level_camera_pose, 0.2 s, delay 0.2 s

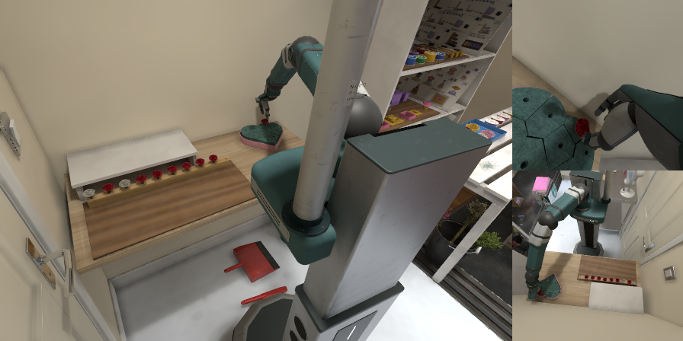R 80 631 1267, 15 99 6, -38 0 93, 25, tips 15 19 125, 15 75 125, 6 44 74. Base. Camera 734, 3 61 79, 100 -6 0
R520658567515599506462500593025t500500500i500500500m500500500 B500500500

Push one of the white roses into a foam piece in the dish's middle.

R504654550514599507453500588025i500499500
